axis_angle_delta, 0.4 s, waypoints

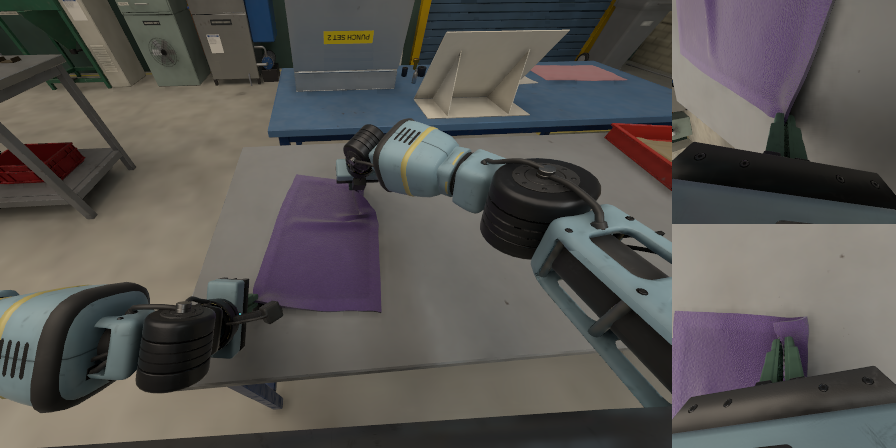R 755 -85 28, 48 2 -88, 2 -100 -1, 5. L 417 154 21, 60 -7 -80, -79 8 -60, 3. Base. Head -3 48. Camera 203 -4 480, 67 -3 -74, -5 -100 0

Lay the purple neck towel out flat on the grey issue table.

right position: 0.4 -1.5 2.7; rotation: 1.00 0.03 0.00 8.8; gripper: 0.6
left position: 0.0 0.0 0.0; rotation: 0.46 0.89 0.04 0.1; gripper: 0.3
base: 0.0 0.0 0.0
